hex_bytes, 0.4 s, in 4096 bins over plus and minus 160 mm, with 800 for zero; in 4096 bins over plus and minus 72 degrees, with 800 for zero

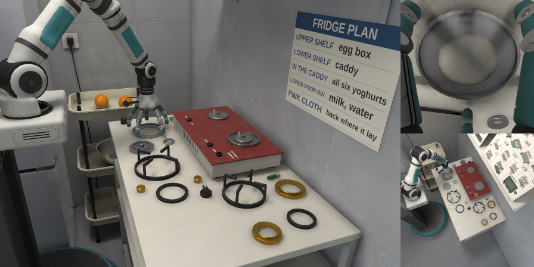R -220 593 1351, 0 100 0, 38 0 92, 158, tips 0 -89 146, 85 -28 147, 52 71 146, -52 72 147, -85 -27 146. Base. Camera 626, 1 42 91, 100 -2 0

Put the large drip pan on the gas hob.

8048048CE8008008000B68008447FF7C281A7FF7DA7CA80081F7D77FF83E81E7FF800800800
